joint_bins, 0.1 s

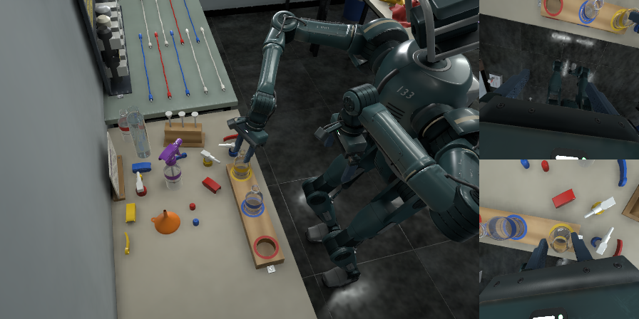R joints 94 26 -109 94 -102 60 -132, 527 -66 143, 29 13 -95, 42 -91 1, 46. L joints 118 49 -90 124 -64 97 -104, 331 166 352, 0 0 -100, 0 -100 0, 110. Torso joints 401. Base. Camera 746 695 1087, -17 -61 -78, -98 21 4

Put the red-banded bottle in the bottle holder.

130 129 129 130 129 130 128 106 128 128 128 128 128 128 128 255 128 128 128 128
